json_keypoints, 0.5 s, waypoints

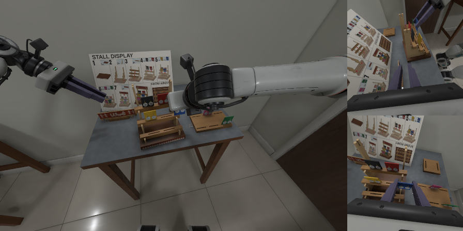R 511 -20 954, 66 18 -73, 27 -96 1, 47. L 544 301 972, 15 -69 -70, -98 -22 0, 20. Base. Head 1 44. Camera 152 1 1248, 72 1 -69, 1 -100 0
{"right": {"points": [431.4, -41.7, 1041.3, 502.0, 12.3, 954.0, 520.2, -52.1, 954.6]}, "left": {"points": [525.9, 384.5, 1056.5, 525.1, 297.0, 972.1, 563.7, 305.8, 971.9]}, "base": [0.0, 0.0, 0.000], "head": [0.010, 0.767]}

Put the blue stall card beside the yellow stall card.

{"right": {"points": [437.7, 12.6, 1032.8, 507.1, 63.9, 944.9, 524.1, 10.6, 944.9]}, "left": {"points": [526.0, 384.5, 1056.3, 525.1, 296.9, 971.9, 563.8, 305.6, 971.8]}}
